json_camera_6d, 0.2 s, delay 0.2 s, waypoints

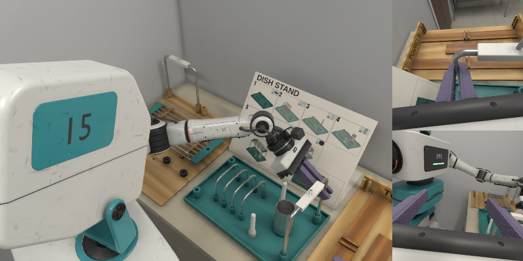R 226 287 648, -82 -29 50, 57 -57 59, 128. L 353 170 1012, 68 73 8, -56 59 -58, 9. Base. Camera 990, -7 -73 -68
{"right": {"position": [0.226, 0.287, 0.648], "rotation": [-0.110, -0.768, -0.631, 0.569, -0.569, 0.593], "gripper": 0.128}, "left": {"position": [0.353, 0.170, 1.012], "rotation": [0.469, -0.350, -0.811, -0.563, 0.589, -0.580], "gripper": 0.009}, "base": [0.000, 0.000, 0.000]}

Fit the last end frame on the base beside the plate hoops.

{"right": {"position": [0.226, 0.287, 0.648], "rotation": [-0.110, -0.768, -0.631, 0.569, -0.570, 0.593], "gripper": 0.128}, "left": {"position": [0.352, 0.170, 1.012], "rotation": [0.470, -0.351, -0.810, -0.562, 0.588, -0.582], "gripper": 0.028}, "base": [-0.001, 0.000, 0.000]}
